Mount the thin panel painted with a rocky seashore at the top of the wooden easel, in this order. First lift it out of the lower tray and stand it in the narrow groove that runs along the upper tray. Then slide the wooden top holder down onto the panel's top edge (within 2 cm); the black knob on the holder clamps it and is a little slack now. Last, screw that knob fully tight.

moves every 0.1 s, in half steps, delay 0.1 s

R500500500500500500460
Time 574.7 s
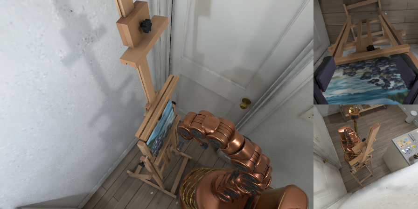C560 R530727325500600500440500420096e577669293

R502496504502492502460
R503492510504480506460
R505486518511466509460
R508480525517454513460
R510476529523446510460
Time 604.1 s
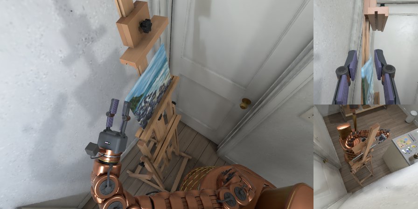C560 R471615317521455587593482468029e502682250

R500460500e500462498
R500460500e500462498
R500462500e498464496
R498472500e493478492
hold
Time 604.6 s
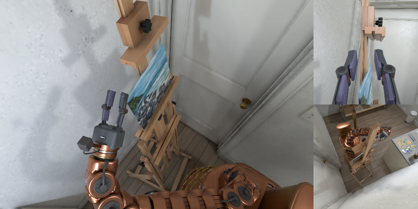C560 R471604316521455587593482469029e502671250

R500498500
hold
hold
hold
R514488503495492508514
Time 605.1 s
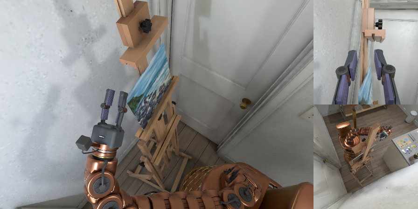C560 R470603316521455587593482469029e501670249

R529474506491484519500
R549456508486476533500
R557450512481472542500
R563446511477470544500
R557448514477468544500
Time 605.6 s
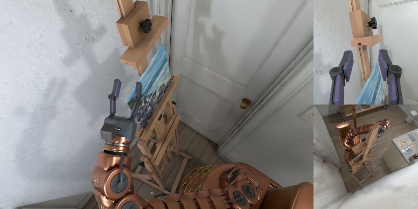C560 R481594318513471595599504488043e509658247

R552450518477468544500
R546456523479468546500
R540464525479468546500
R534468524479468544500
R530470530477468542500
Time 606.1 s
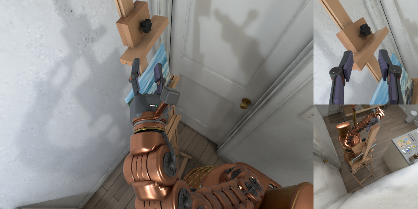C560 R494582323491492599589545511043e530637250

R526474532477466544500
R525476534477466542500
R518480531475466540500
R521484537473466538500
R519486537473462536500
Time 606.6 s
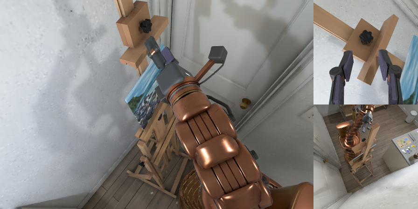C560 R501576332462506592559578519043e548624258

R513492535472460532500
R517494541472458530500
R511502535474454526500
R511508535476452522500
R509510539475450518500
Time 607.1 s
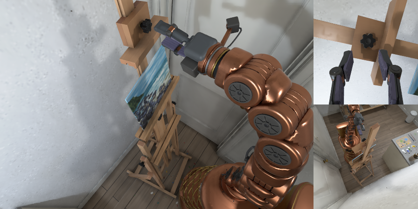C560 R504575342427512567528595514043e566618271

R505510534477452516500
R506508524487470509500
R500504506496488502500
R498500496500498500500
hold
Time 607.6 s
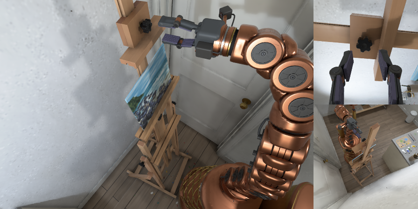C560 R505577348410512543516598508043e578615287

hold
hold
R477500512
R453500522
R448504528
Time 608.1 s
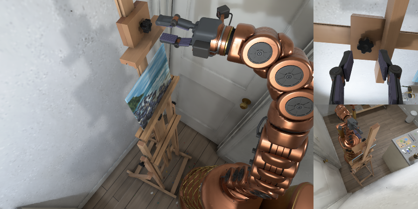C560 R502576349411512543517598507043e577615289

R459500521
R469500516
R475502514
R483500509e512506551
hold
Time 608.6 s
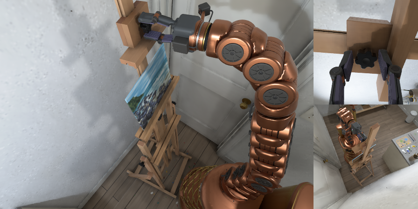C560 R493577353411512544517598507043e577617303

R492498505
hold
R498498500500500500460
R498500500500500500460
R500500500500500500460
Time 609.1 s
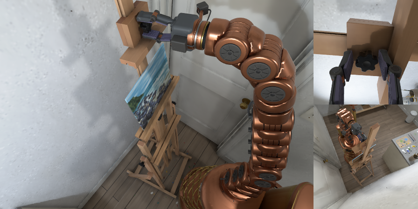C560 R492577354411512543516598507041e578617307

R500498500502500500462
hold
hold
hold
hold
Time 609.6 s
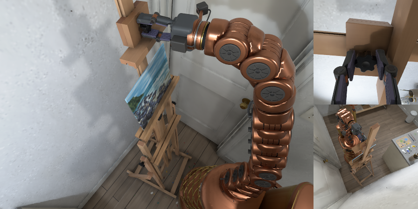C560 R492578354411512543517598507034e578618308

hold
hold
R500496500521498490500e505502518
R500496500543494481500
R500496500554492476500
R500496500562490471500
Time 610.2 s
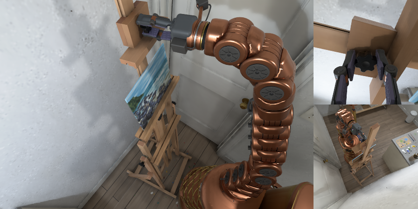C560 R492578354411512543526593527034e579618311

R500496500568490469500e496506520
R500496500570490467500
R500496500570490467500
R500496500570490467500
R500502500560490473500
